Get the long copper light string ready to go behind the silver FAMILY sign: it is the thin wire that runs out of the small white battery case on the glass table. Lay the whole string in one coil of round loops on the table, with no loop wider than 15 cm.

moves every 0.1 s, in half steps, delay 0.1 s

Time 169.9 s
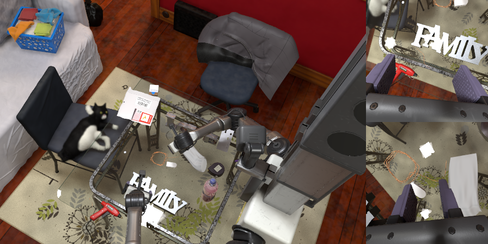C559 R510907452484596524585501553029e588873481 L469866379497582557592524470094e483794279

R515526502475562488500e493502496
R514526499473564491500
R514526499473562495500
R512528500473562498500
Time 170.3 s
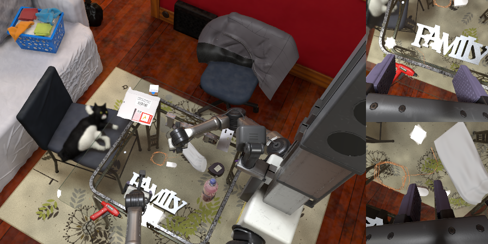C559 R513912453499600509600500510024e589876479 L469866379497582557592524470094e483794279

R509530501481562500500
R508532502490564501500
R510532503497562501500
R510532503500562500500
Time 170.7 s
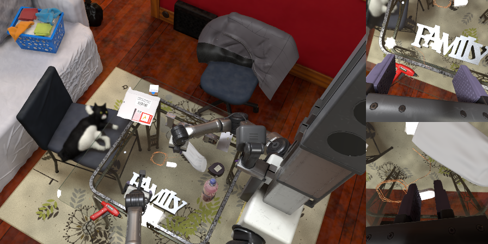C559 R515918453500600500594500465024e593882476 L469866379497582557592524470094e483794279

R506534501500562500500
R502534501500560500500
R500530500502552501500
R500524500502542501500
